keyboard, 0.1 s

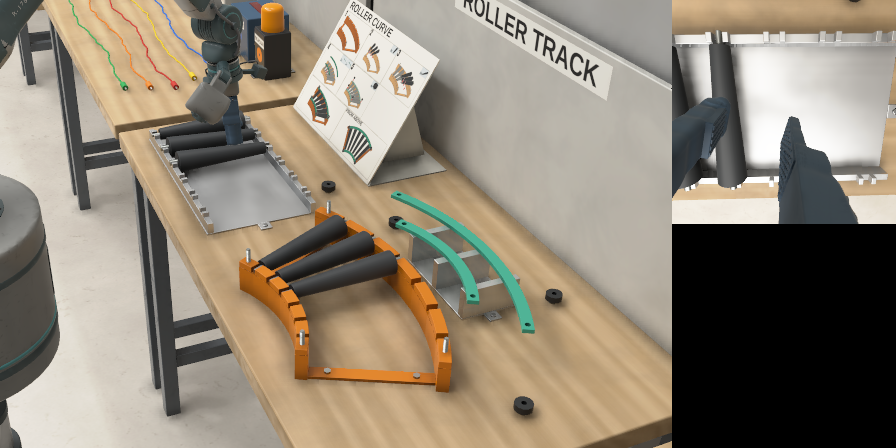R -186 879 1757, 10 99 2, 12 1 -99, 52. Base. Camera 1838, 1 52 85, 100 -3 0

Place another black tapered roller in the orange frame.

> a10 f9 w11 k1 q5 j1
